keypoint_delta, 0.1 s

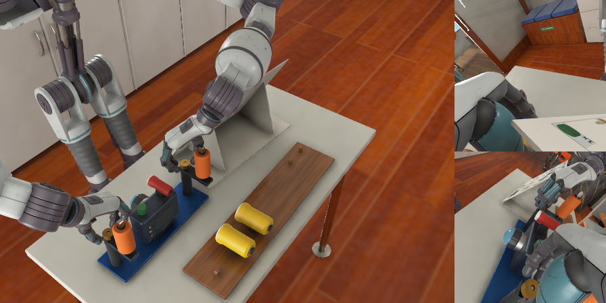R -304 929 665, 1 100 0, 67 0 74, 34, tips 22 31 153, 34 85 154, 9 85 155. L -126 928 907, 1 100 1, 94 -1 34, 33, tips 21 -31 153, 34 -84 155, 9 -85 155. Base. Camera 1080, 0 70 71, 100 0 0

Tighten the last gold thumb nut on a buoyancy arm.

R502501500509499487485499514t500500500i500500501m500500500 L501500502485500512512499483t500500500i500500500m499500500 B500500500
